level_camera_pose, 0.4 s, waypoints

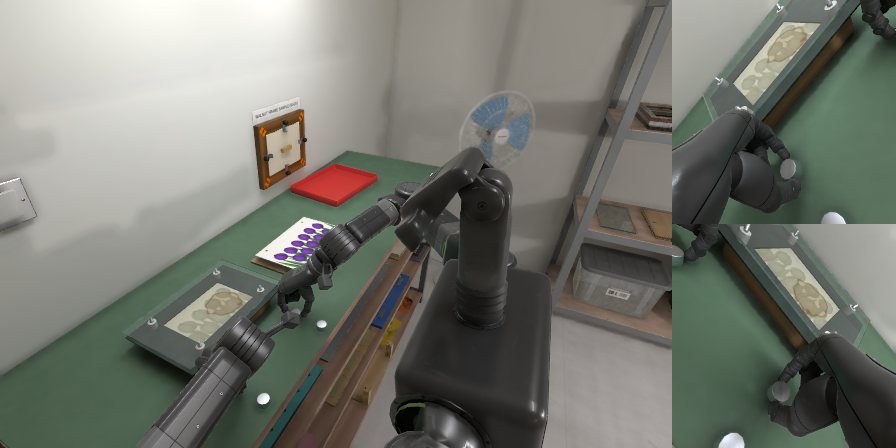R -91 633 663, 1 100 0, -99 1 11, 13, tips 14 28 124, 15 66 126, 6 45 63, -10 43 56, -22 42 51. L -195 632 470, 0 100 0, 69 0 -72, 14, tips 15 -26 124, 15 -66 125, 7 -44 65, -10 -42 58, -21 -41 52. Base. Camera 652, 1 50 87, 100 -1 0
R477658416501600500401501511013t500500500i500500500m500500500r500500500l500500500 L451658367500600500569500428014t500500500i500500500m500500500r500500500l500500500 B500500500

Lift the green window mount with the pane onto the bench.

R475646418501600500401501512044t501478500i500522500m500499509r500497508l501497505 L449646367500600500569500427045t500522500i500478500m499501508r500500504l500501505
